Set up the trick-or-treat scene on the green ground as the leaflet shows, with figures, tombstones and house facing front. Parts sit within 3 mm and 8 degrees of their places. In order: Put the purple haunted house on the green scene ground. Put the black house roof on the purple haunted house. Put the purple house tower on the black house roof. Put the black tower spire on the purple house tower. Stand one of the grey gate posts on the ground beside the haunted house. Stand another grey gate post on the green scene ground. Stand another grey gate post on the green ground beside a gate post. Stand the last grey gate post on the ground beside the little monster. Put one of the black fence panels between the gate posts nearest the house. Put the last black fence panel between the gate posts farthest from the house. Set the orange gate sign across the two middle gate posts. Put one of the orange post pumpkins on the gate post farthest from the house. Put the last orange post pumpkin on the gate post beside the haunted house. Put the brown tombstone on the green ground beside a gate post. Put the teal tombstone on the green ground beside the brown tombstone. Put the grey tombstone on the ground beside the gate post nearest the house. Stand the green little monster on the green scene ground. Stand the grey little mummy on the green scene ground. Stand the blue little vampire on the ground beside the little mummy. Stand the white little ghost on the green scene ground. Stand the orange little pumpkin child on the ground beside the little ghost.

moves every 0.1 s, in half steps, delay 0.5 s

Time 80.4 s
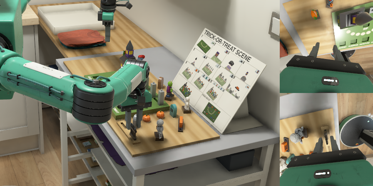C527 R506714599500600500408500461027e477642512 L476684742501600500502500400048e395627789

hold
R500498500500500500473
hold
hold
hold
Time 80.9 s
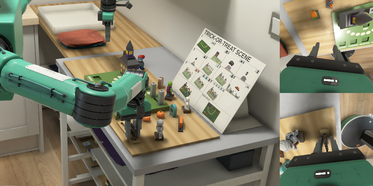C527 R506722599500600500408500461027e477645513 L476684742501600500502500400048e394628789

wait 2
R498484499
R500464502
R504436517
R511414538
R523404568
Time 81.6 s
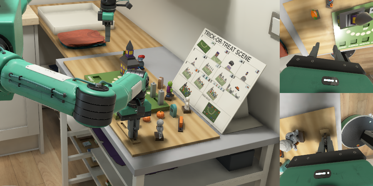C527 R506722599500600500408500461007e477645514 L476684742501600500502500400048e394628789

R532410595
R538434612e548468612
R541460618e544478621
R542482620e537490625
R542492621501498498500
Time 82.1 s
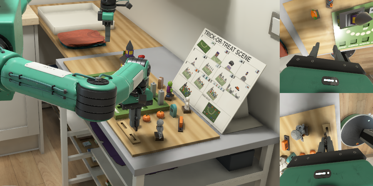C527 R508710603500600500408500461007e479640516 L476684742501600500502500400048e394628789

R540498622
R539500616
R535504601
R528512580
R518532549
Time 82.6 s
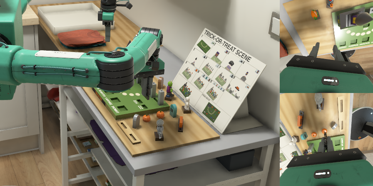C527 R519695632499600499408499461007e490633544 L476684742501600500502500400048e395627789

R510552522
R505564503
R500568498
R497552497
R498532499
